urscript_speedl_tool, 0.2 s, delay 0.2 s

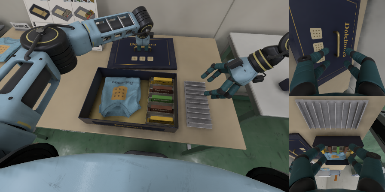R 237 366 252, -51 86 5, -9 0 -100, 58, tips 18 -37 131, 19 37 131, -19 37 131, -19 -37 131. L -7 432 576, 1 84 55, 3 -55 84, 36, tips 18 26 131, 19 -26 131, -19 -26 131, -19 26 131. Base. Head 6 60. Camera 536, 0 87 50, 100 0 0

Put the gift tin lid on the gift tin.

speedl(in_tool([0.003, 0.006, -0.004, 0.00, 0.00, 0.00]), a=5) # right
rq_move(117) # right
set_thumb([0.000, 0.000, 0.000]) # right
set_index([0.000, 0.000, 0.000]) # right
set_middle([0.000, 0.000, 0.000]) # right
set_ring([0.000, 0.000, 0.000]) # right
speedl(in_tool([0.000, 0.002, 0.007, -0.01, 0.01, -0.02]), a=5) # left
rq_move(171) # left
set_thumb([0.000, 0.000, 0.000]) # left
set_index([0.000, 0.000, 0.000]) # left
set_middle([0.000, 0.000, 0.000]) # left
set_ring([0.000, 0.000, 0.000]) # left
set_base([0.000, 0.000, 0.00])
set_head([0.00, 0.00])
